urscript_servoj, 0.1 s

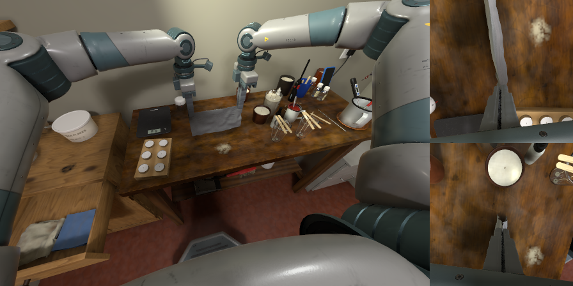R joints 115 40 -118 95 -72 78 -42, 639 -270 277, 0 0 -100, -100 0 0, 2. L joints 102 7 -98 79 103 -86 -20, 640 -44 276, 0 0 -100, -100 0 0, 2. Torso joints 710. Base. Head -14 50. Camera 131 -21 677, 61 -16 -77, -25 -97 0
servoj([1.9984, 0.7048, -2.0562, 1.6600, -1.2624, 1.3529, -0.7303]) # right
rq_move(251) # right
servoj([1.7789, 0.1293, -1.7173, 1.3808, 1.7926, -1.4949, -0.3429]) # left
rq_move(251) # left
set_torso([0.710])
set_base([0.000, 0.000, 0.0000])
set_head([-0.2509, 0.8783])

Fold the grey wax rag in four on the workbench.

servoj([2.0246, 0.6891, -2.0626, 1.6313, -1.2338, 1.3682, -0.7511]) # right
rq_move(255) # right
servoj([1.7947, 0.1244, -1.7051, 1.3511, 1.8059, -1.5183, -0.3634]) # left
rq_move(255) # left
set_base([0.000, 0.000, 0.0001])
set_head([-0.2514, 0.8766])
